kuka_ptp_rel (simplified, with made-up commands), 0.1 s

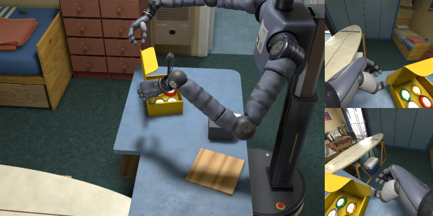R joints 73 46 -69 67 110 -51 13, 681 -216 229, -12 66 -74, 99 15 -3, 22, tips 15 28 124, 21 65 125, 4 66 126, -12 66 122, -27 68 109. L joints 37 39 -21 102 58 -69 49, 606 189 225, 5 -64 -77, -99 -11 2, 23, tips 15 -28 125, 21 -65 126, 4 -66 125, -12 -66 122, -28 -68 109. Torso joints 750. Base. Camera 505 1546 1236, 3 -77 -63, -100 -2 -2

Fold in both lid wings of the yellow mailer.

R: PTP_REL {A1 0.01, A2 0.04, A3 -0.01, A4 0.09, A5 -0.03, A6 0.02, A7 0.06}
R: GRIP(21.4)
L: PTP_REL {A1 0.08, A2 -0.13, A3 0.01, A4 -0.09, A5 -0.24, A6 0.03, A7 0.43}
L: GRIP(22.3)
